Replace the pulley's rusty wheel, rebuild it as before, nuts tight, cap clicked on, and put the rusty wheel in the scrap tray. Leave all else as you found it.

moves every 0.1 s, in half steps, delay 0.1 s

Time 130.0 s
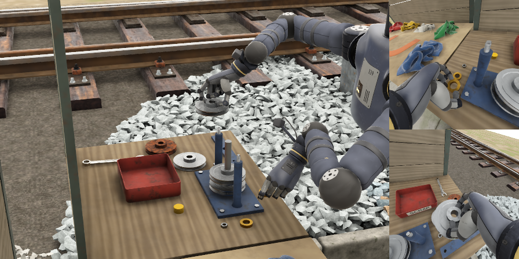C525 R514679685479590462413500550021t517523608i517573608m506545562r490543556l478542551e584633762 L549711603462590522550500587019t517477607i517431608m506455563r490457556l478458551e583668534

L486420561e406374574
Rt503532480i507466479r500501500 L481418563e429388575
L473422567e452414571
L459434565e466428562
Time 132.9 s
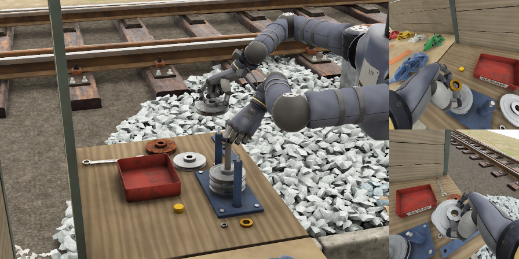C525 R514679685479590462413500550020t517524607i516574608m506545562r490543556l478542551e584633762 L524686633462590522550500587018t516476607i517432608m506455563r490457556l478458551e558634566

L504484500
L503492499
L501496498
hold
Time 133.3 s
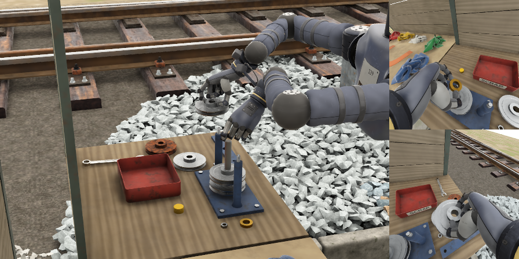C525 R514679685479590462413500550020t517524607i516574608m506545562r490543556l478542551e584633762 L524683633462590521550501587017t516476607i517432608m506455563r490457556l478458551e558633566

hold
hold
L503504499t502485493i502514494
L503510499
L503512499
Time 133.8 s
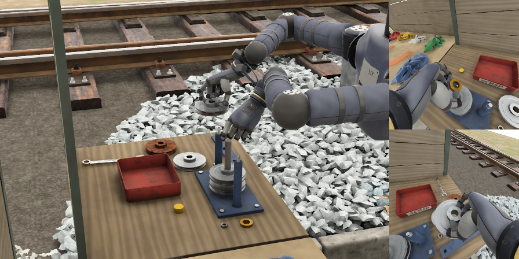C525 R514679685479590462413500550020t517524607i516574608m506545562r490543556l478542551e584633762 L524683633462590522550501587017t516476607i517432608m506455563r490457556l478458551e558633566

L504512500
L504514500
L503512499
L501508498
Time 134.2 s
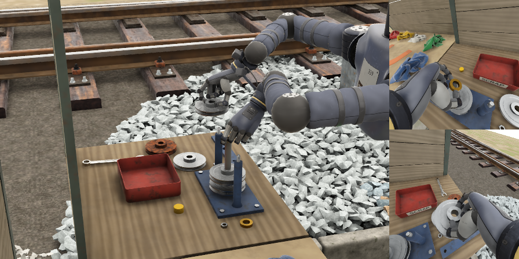C525 R514679685479590462413500550020t517524607i516574608m506545562r490543556l478542551e584633762 L524687633462590522550500587017t517475606i517431608m506455563r490457556l478458551e558635566

hold
L501506498501500498500
hold
hold
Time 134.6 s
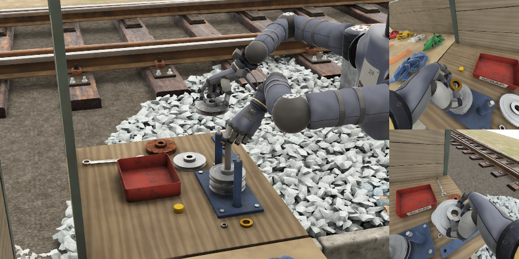C525 R514679685479590462413500550020t517524607i516574608m506545562r490543556l478542551e584633762 L524687633462590522550500587017t518475606i517431608m506455563r490457556l478458551e558635566

hold
L501498498
L501488498e499484502
L501480498e499480502
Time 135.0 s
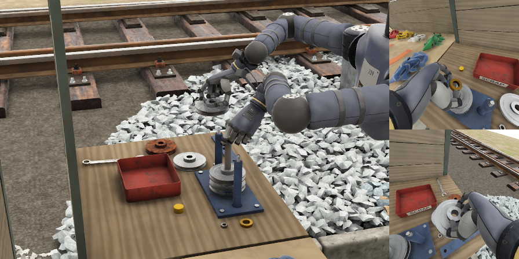C525 R514679685479590462413500550020t517524607i516574608m506545562r490543556l478542551e584633762 L524687633462590522550500587017t517475606i517431608m506455563r490457556l478458551e558635566

L503478499e500490500
Rt503531481i508464478 L503484499e500494500
L503490499
Lt500486495i503516493
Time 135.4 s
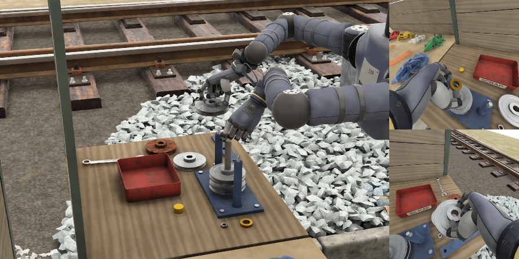C525 R514679685479590462413500550020t516524607i516574608m506545562r490543556l478542551e584633762 L524683633462590522550500587017t517475606i517431608m506455563r490457556l478458551e558632566

hold
hold
hold
L501504498
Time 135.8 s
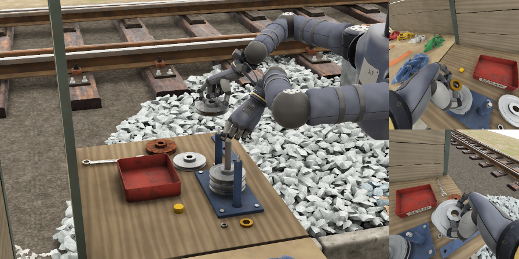C525 R514679685479590462413500550020t516524607i516574608m506545562r490543556l478542551e584633762 L524683633462590522550500587017t516475607i517432609m506455563r490457556l478458551e558632566

L501510498
L501512498
L503512499
L503514499
